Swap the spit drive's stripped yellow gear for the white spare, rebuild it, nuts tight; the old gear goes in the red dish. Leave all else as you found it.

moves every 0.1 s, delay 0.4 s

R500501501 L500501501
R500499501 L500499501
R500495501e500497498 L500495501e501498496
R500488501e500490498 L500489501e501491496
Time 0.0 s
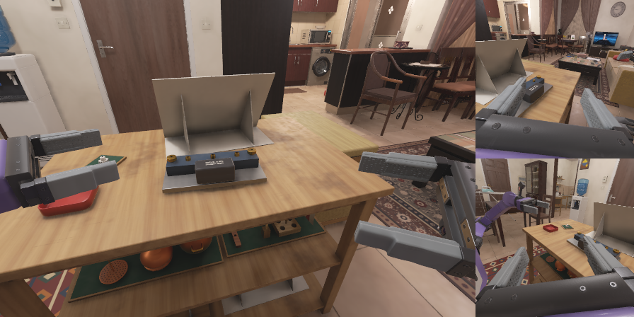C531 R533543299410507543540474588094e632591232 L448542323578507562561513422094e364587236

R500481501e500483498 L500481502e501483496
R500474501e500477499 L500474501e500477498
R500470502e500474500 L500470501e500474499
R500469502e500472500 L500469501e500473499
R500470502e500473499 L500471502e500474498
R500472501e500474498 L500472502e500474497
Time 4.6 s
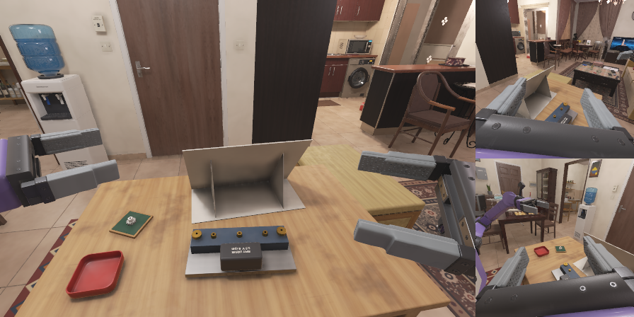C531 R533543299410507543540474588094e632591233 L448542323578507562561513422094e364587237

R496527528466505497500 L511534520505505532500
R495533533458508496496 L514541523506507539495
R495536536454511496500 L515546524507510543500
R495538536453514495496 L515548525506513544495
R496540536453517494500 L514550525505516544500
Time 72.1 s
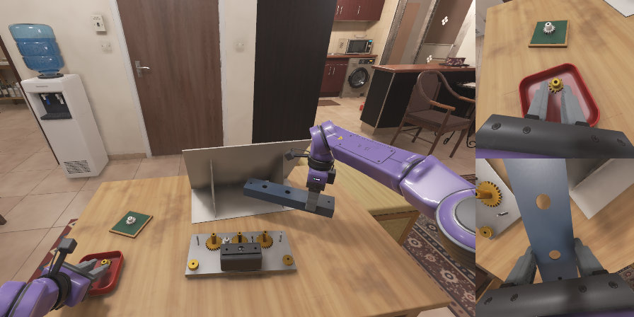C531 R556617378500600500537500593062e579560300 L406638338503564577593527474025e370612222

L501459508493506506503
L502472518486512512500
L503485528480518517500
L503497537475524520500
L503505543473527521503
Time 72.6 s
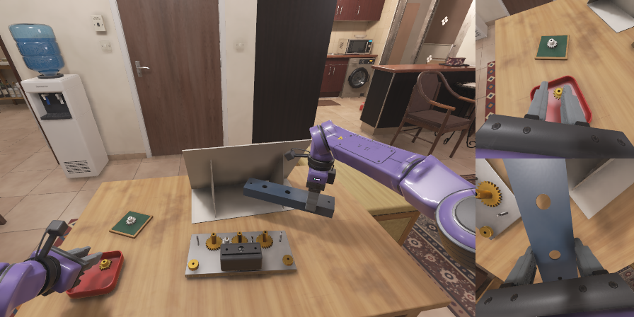C531 R556617378500600500537500593062e579560300 L405624339503566575592527472025e368608225

L503511548473529520500
L503514551473530518500
L503516554473531515500
L503516556473532512503
L504515555474532509500
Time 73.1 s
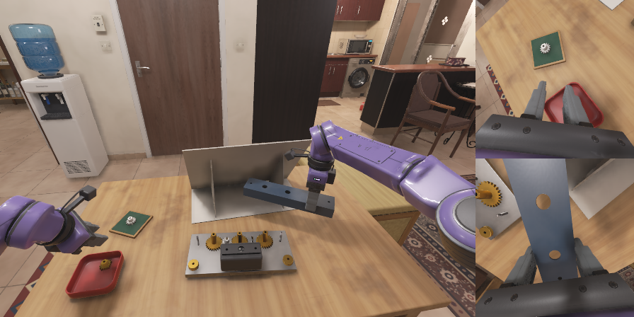C531 R556617378500600500537500593062e579560300 L406620350503585553573534441031e364581246

L505514551476530506500
L505512541480525504500
L504509532486519502500
L501506522491512501500
L499504515494508500500
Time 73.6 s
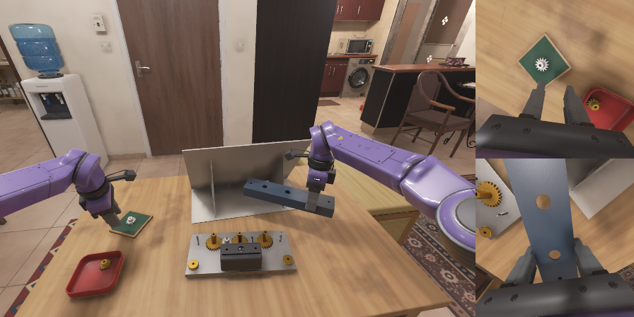C531 R556617378500600500537500593062e579560300 L407625370501598518535516408034e384560279

hold
hold
L499502504
hold
hold
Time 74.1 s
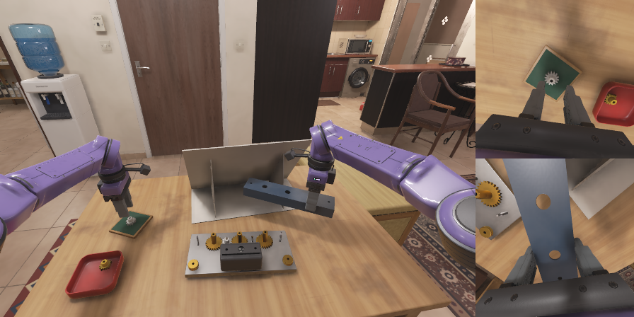C531 R556617378500600500537500593062e579560300 L408628380501600501514500401034e404566298

L499508505500498501497
L499515506500497501500
L499522507500496501500
L499524507
L498524505
L498522504
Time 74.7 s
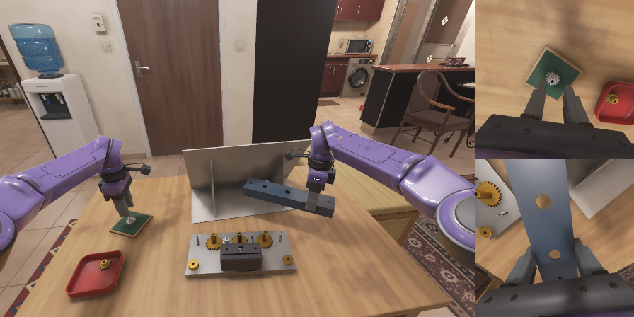C531 R556617378500600500537500593062e579560300 L408628380500600500513500401031e406567299

L498518503
L499513503
L499508504
hold
hold
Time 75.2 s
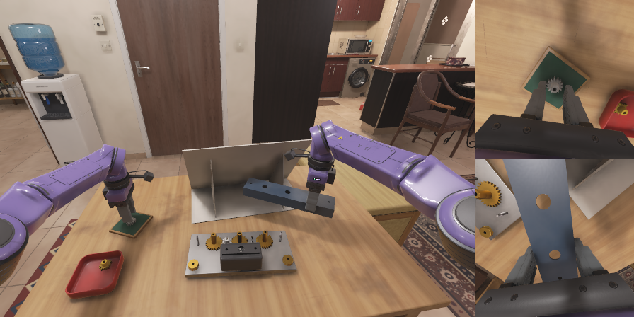C531 R556617378500600500537500593062e579560300 L408636381500600500517500401031e407571301

L499502503500500500469
hold
L499501503
hold
hold
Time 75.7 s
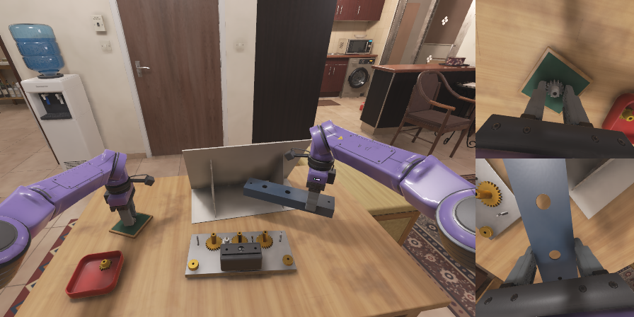C531 R556617378500600500537500593062e579560300 L408639381500600500517500401031e407573301

hold
L499493504
L499484504
L499476504
L500472503
L499470503
L499470503
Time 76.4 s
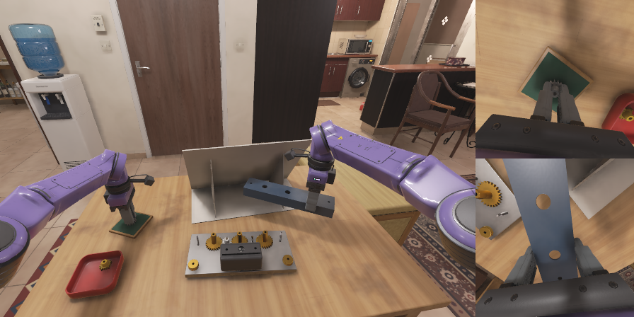C531 R556617378500600500537500593062e579560300 L408639381500600500517500401015e407572301

L499469503
L502468502
L515466496500501500500
L531466489
L548473481500502500500
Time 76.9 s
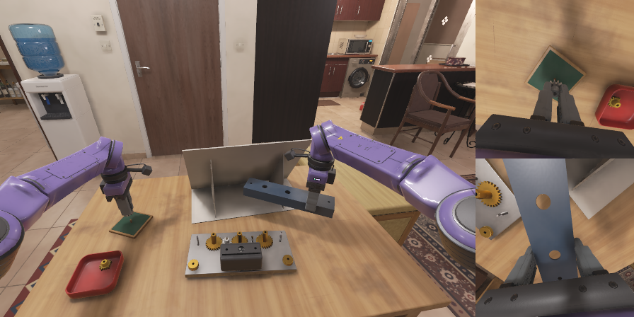C531 R556617378500600500537500593062e579560300 L408628381500600500517500401015e407568300

L559482476499502500500
L566492473499503500500
L569498473
L572500474499502499500
L573501475499502499500
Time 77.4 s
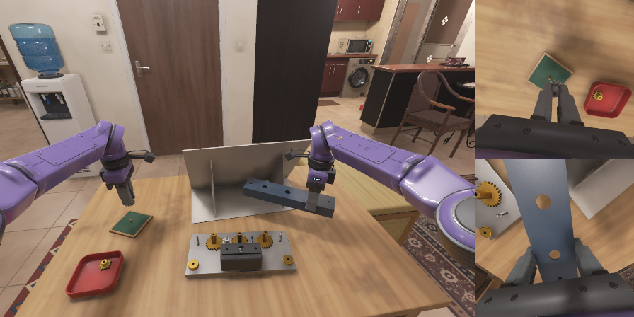C531 R556617378500600500537500593062e579560300 L415616378500600501516501401015e407559297

L574501478500502499500
L574502481500502500500
L575502484500502500500
L575502488500503500500
L576502491
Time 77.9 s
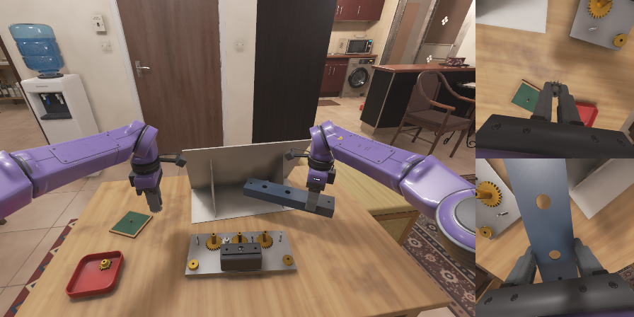C531 R556617378500600500537500593062e579560300 L442613367500600500513500401015e408552294

L577501494500502499500e545495508
L577502497500502499500
L577503499500502499500
L575510499500503500500
L571518500
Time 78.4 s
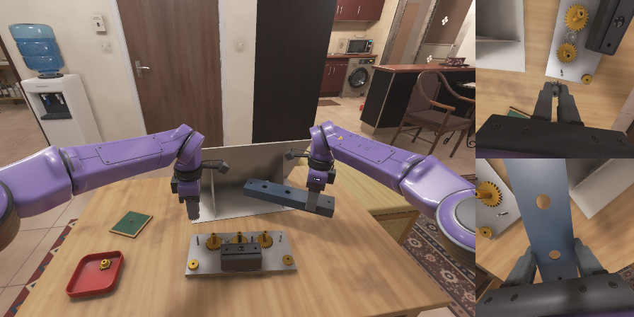C531 R556617378500600500537500593062e579560300 L471613361499600500509500400015e420551298

L555529500500502500500
L537537501500502499500
L519537502
L508532503
L502523503
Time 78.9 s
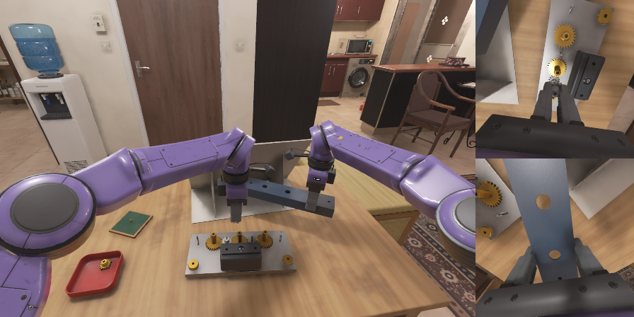C531 R556617378500600500537500593062e579560300 L500615359499600500506500400015e442555302

L501515502
L501509502
hold
hold
hold
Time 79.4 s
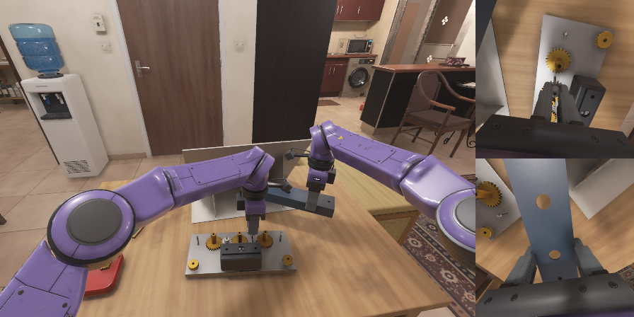C531 R556617378500600500537500593062e579560300 L509627359500600500505500400015e450562303

hold
L501503502
L501505502
L501506502
L501506502
L501506502
